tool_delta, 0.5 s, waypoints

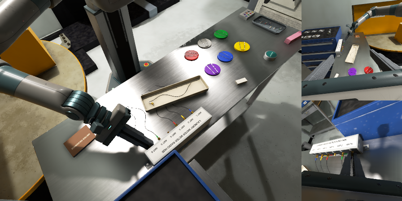R -65 566 186, 72 65 -26, -67 53 -52, 7. L 299 307 614, -72 38 -58, -64 -5 77, 128. Camera 600, -8 84 54, 100 10 0

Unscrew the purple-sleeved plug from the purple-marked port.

R498500502426501437493 L500500500500500500500
